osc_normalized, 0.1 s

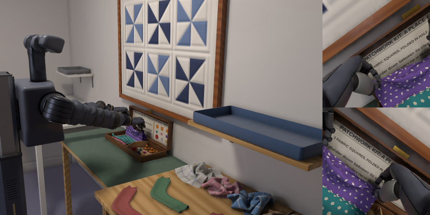R 707 192 102, 49 13 -86, 86 7 50, 0, tips 15 39 124, 17 53 125, 7 44 65, -10 42 58, -21 41 53. L 713 376 123, 48 -16 -86, -86 9 -50, 0, tips 16 -40 123, 17 -54 124, 6 -45 63, -10 -43 56, -22 -41 51. Base. Camera -282 -1462 705, 55 80 -23, 82 -57 1

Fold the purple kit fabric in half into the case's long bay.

[-0.023, -0.004, 0.000, 0.003, -0.009, 0.000, 1.00, 0.000, 0.000, 0.000, 0.000, 0.000, 0.000, 0.000, 0.000, 0.000, 0.000, 0.000, 0.000, 0.000, 0.000, 0.000, -0.026, -0.001, -0.004, -0.003, -0.006, 0.000, 1.00, 0.000, 0.000, 0.000, 0.000, 0.000, 0.000, 0.000, 0.000, 0.000, 0.000, 0.000, 0.000, 0.000, 0.000, 0.000, 0.000, 0.000, 0.000]
